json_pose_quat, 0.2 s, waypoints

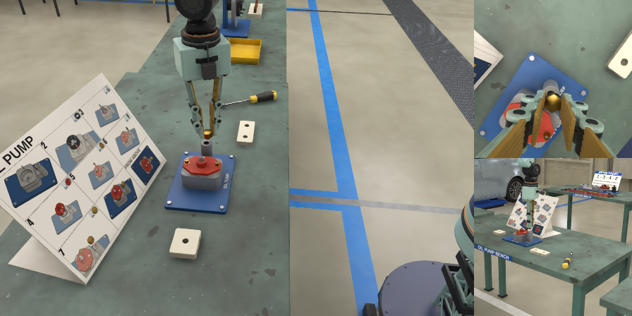R 870 -93 134, -2 0 -100, -89 -45 2, 24. Camera 714 712 691, 7 -77 -63, -99 -10 2
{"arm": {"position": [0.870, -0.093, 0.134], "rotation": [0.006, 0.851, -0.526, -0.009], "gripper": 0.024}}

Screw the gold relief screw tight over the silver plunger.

{"arm": {"position": [0.873, -0.094, 0.124], "rotation": [0.000, 0.852, -0.523, -0.001], "gripper": 0.000}}
